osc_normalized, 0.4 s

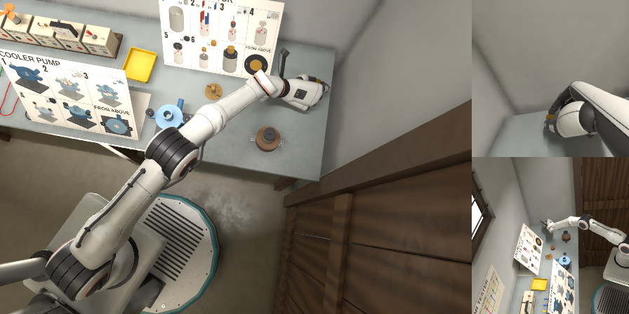R 958 -231 47, 70 3 -71, 4 -100 0, 0, tips 21 67 176, 21 105 178, 9 64 90, -14 61 79, -32 59 72. Camera 349 -257 1114, 18 11 -98, 53 -85 1

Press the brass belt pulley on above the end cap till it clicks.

[-0.386, 0.029, 0.415, 0.001, 0.001, -0.121, 1.00, 0.000, 0.000, 0.000, 0.000, 0.000, 0.000, 0.000, 0.000, 0.000, 0.000, 0.000, 0.000, 0.000, 0.000, 0.000]
